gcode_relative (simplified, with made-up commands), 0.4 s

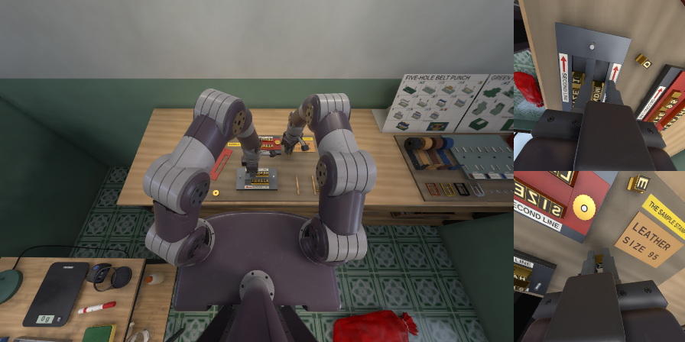R 519 -167 55, 1 0 -100, 64 -77 1, 15. L 393 19 60, 0 0 -100, 100 0 0, 28. Base. Head 0 62. Camera 9 -1 794, 47 0 -88, 0 -100 0

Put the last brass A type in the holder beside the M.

T1 G91 G1 X-24.6 Y39.2 Z25.0 A0.2 B-0.1 C9.8 S9.3
T2 G91 G1 X14.2 Y52.5 Z10.8 A-0.1 B-0.1 C-7.6 S34.3
